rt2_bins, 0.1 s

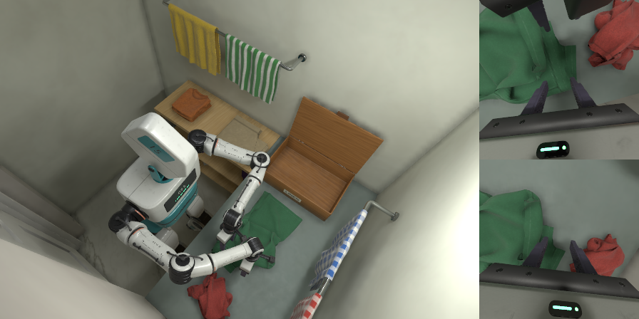R 532 -61 889, 2 -15 -99, 10 -98 15, 57. L 393 -18 893, 3 -17 -98, -11 -98 17, 58. Base. Camera 583 -324 2303, -24 45 -86, 84 54 5

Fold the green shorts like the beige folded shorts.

0 129 129 128 131 127 140 147 134 138 130 128 122 117 146 128 128 128
